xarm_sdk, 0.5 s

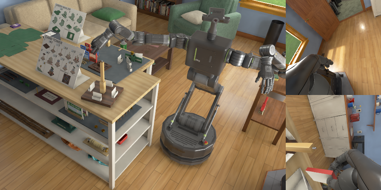R 594 -612 326, 3 -63 -78, 99 12 -6, 7, tips 15 34 124, 24 57 125, 7 56 125, -10 43 56, -22 42 51. L 277 428 294, 0 0 -100, -86 -50 0, 96, tips 15 12 123, 21 -106 124, 4 -106 125, -13 -107 122, -28 -104 102. Base. Camera 1821 425 1183, -71 -37 -60, -51 86 7
right.set_servo_cartesian([594.2, -611.9, 326.3, -175.4, 38.7, 99.7])
right.set_gripper_position(66)
right.move_thumb(14.9, 34.2, 124.4)
right.move_index(23.6, 57.1, 125.4)
right.move_middle(6.7, 56.2, 125.4)
right.move_ring(-10.2, 42.8, 55.6)
right.move_little(-22.0, 42.1, 50.7)
left.set_servo_cartesian([276.7, 428.1, 293.6, -180.0, -0.2, -59.7])
left.set_gripper_position(850)
left.move_thumb(15.0, 12.0, 123.1)
left.move_index(21.1, -105.7, 124.2)
left.move_middle(4.0, -106.2, 125.3)
left.move_ring(-12.5, -106.9, 121.5)
left.move_little(-28.1, -104.4, 102.2)
base.move(0.0, 0.0, 0.0)

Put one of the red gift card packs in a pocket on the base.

right.set_servo_cartesian([688.0, -533.4, 288.4, -173.1, 41.0, 104.6])
right.set_gripper_position(0)
right.move_thumb(14.9, 46.1, 120.5)
right.move_index(22.8, 52.7, 124.0)
right.move_middle(5.9, 48.4, 121.6)
right.move_ring(-10.3, 43.0, 55.3)
right.move_little(-21.4, 41.6, 51.1)
left.set_servo_cartesian([276.9, 428.7, 293.3, -179.9, -0.2, -59.7])
base.move(-0.1, -0.1, 0.0)
